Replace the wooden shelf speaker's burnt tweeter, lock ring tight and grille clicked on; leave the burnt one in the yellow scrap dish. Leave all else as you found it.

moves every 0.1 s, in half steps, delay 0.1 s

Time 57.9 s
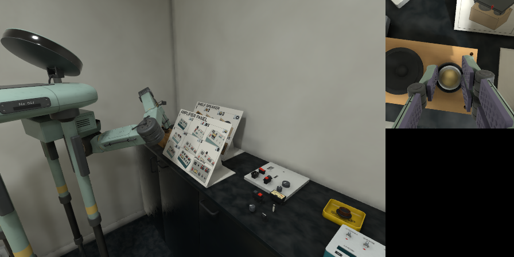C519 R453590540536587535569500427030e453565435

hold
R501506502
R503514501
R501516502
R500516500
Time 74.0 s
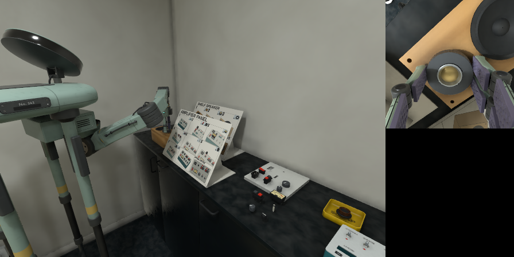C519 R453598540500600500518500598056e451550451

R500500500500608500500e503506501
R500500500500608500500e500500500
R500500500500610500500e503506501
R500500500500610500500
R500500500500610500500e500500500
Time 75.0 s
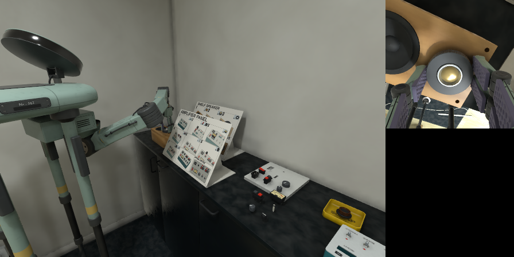C519 R453598540500600500574500432056e451551451

R498500501501608502500e502506499
R499500498501610502500e502504499
R497500499501610502500e499496498
R498500501501608502500e499500498
R498500501501608502500e499500498
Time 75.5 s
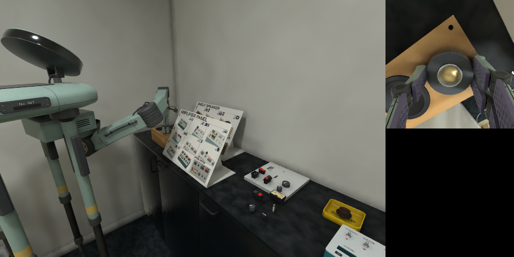C519 R453598540500600500483500402056e451550451

R498500501501610502500e502506499
R498500501500606500500e499496496
R498500501500580500500
R498500501500552500510
R498500501500528500500
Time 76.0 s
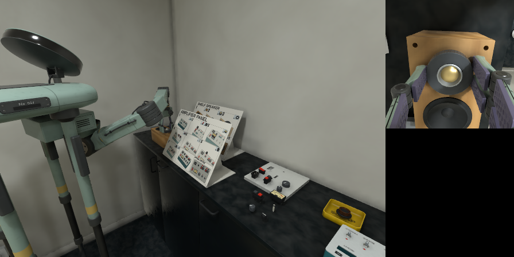C519 R453598540500600500417500445058e450548451

hold
R502500499500502500500
R502500499500494500500
R500500500500456500500
R500500500500414500500
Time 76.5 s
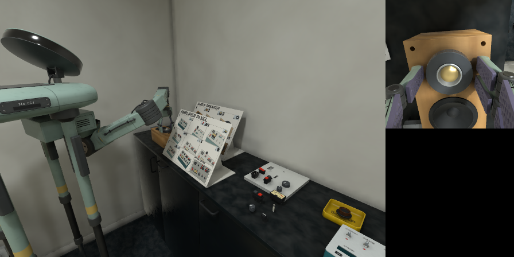C519 R453598540500600500421500438066e450549451

R500502500500392500500
R500502500500390500500
R500500500500390500500e516542507
R500500500500390500500
R500500500500390500500e506516504
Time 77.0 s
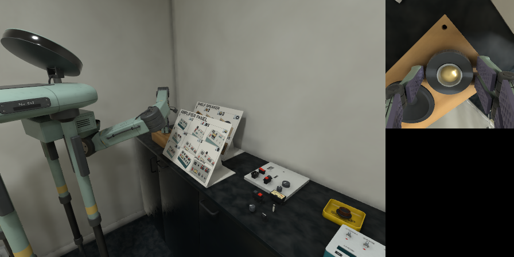C519 R453598540500600500500500400066e454557452

R500500500500390500500e500498500
R500500500500392500500
R500500500500392500500e500502500
R500500500500388500500e500500500
R500498500500388500500e497492499
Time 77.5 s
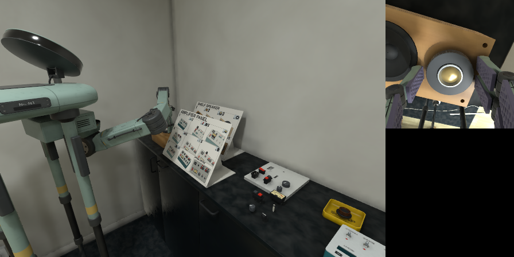C519 R453598540500600500590500456066e455559453

R500500500500390500500e499498498
R500502500500392500500e502504499
R500500500500392500500e499496498
R500500500500392500500
R499500498500388500500e500502500
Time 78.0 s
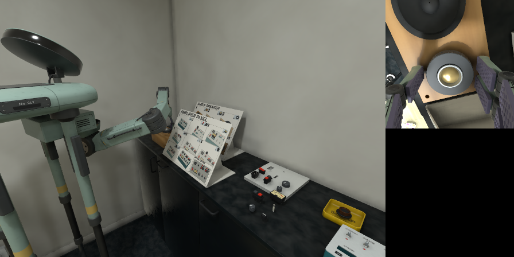C519 R453598540500600500590500543066e455559453

R500500500500388500500e499498498
R500498500500390500500e500500500
R500500500500390500500e497494499
R500502500500390500500
R500500500500392500500e500500500
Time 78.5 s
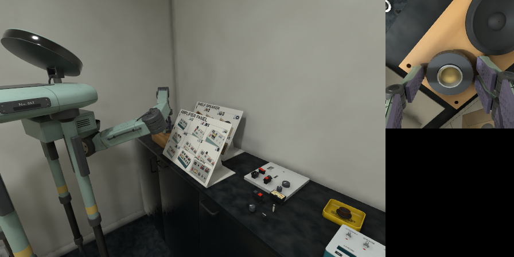C519 R453598540500600500500500600066e455560453

R500500500500390500500e500498500
R500500500500390500500e500500500
R500500500500390500500e499498498
R500500500500396500500
R500500500500420500500
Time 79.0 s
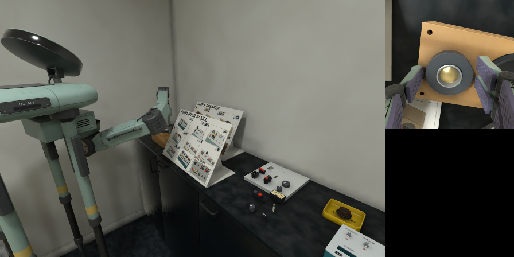C519 R453598540500600500416500554066e455560453

R500500500500446500482
R500500500500474500500e500500500
R500500500500490500500
hold
hold
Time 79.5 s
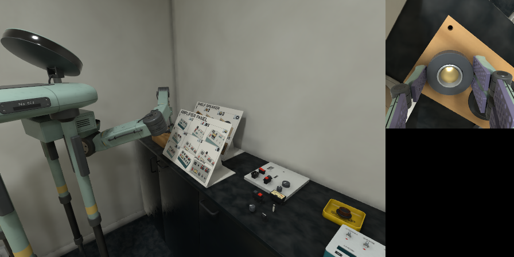C519 R453598540500600500405500530057e455562453

R498500501500500500500
hold
hold
R498500501500544500500
R498500501500590500500
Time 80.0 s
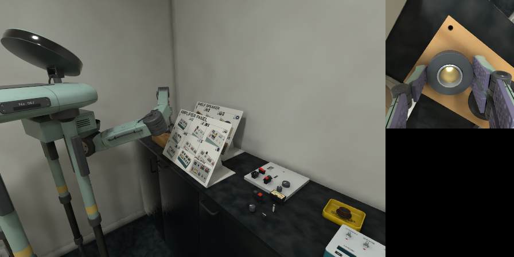C519 R453598540500600500406500533056e455561453

R498500501500610500500
R498500501500608500500
R500500500500610500500
R500500500500608500500e483460494
R500500500500610500500e490476497
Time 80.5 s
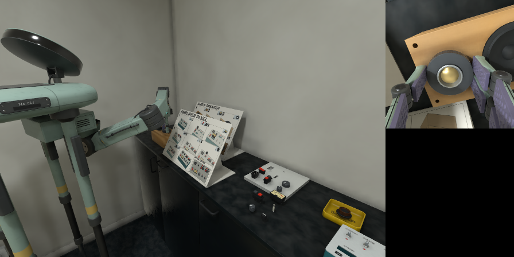C519 R453598540500600500475500597056e453554451

R500500500500610500500e496490500
R500500500500608500500e501502502
R500500500500608500500e501502502
R500500500500610500500e498494501
R500500500500612500500e500498500
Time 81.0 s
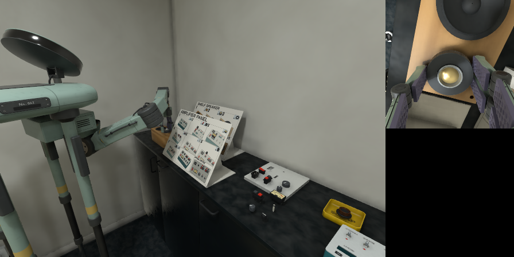C519 R453598540500600500576500565056e451551451

R500500500501610502500e500500500
R500500500501608502500e502506499
R499500498501610502500e500502500
R499500498499608503500e503506501
R499500498499610503500
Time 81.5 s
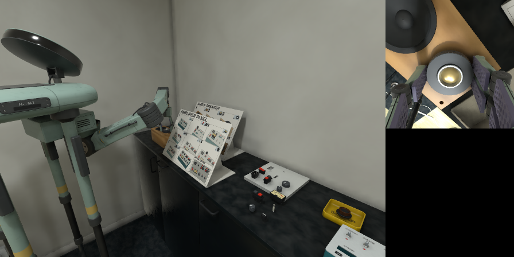C519 R453598540500600500598500481056e451551451

R499500498499608503500e503504501
R499500498501594502500
R499500498501574502500e499498498
R497500499501558502500e502506499
R497500499501544502500e507518502
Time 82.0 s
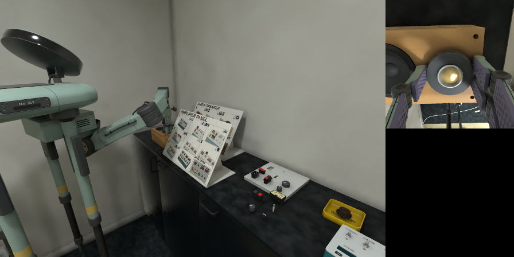C519 R453598540501600500551500414056e451550451

R497500499501530502500
R497500499501522502500
R497500499501514502500
hold
hold
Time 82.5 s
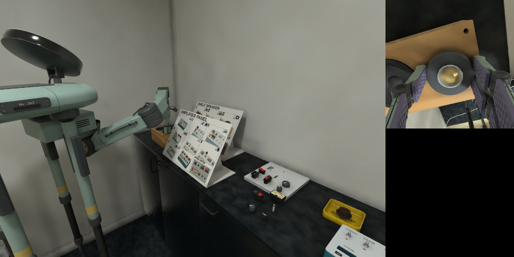C519 R453598540500600500534500406056e451551451

R497500499501504502514
R497498499
hold
hold
hold
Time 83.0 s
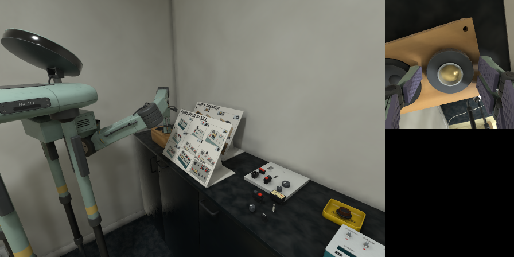C519 R453598540500600500532500405070e451551451

R499478503504502499540
R497456510507506495540
R491452527513514490540e497490508
R486466546519520488539e507512517
R481478557523524489500e507510517
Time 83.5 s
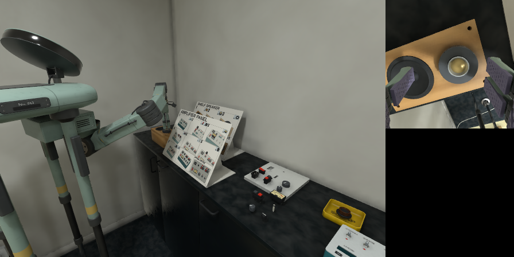C519 R451590546506599509523507403097e451550452

R480484559526524490500e507512519
R481486557526524490500e511520522
R482492559525526492500e505512524
R482494559524526495500e504508526
R478494560524528495500e508520538
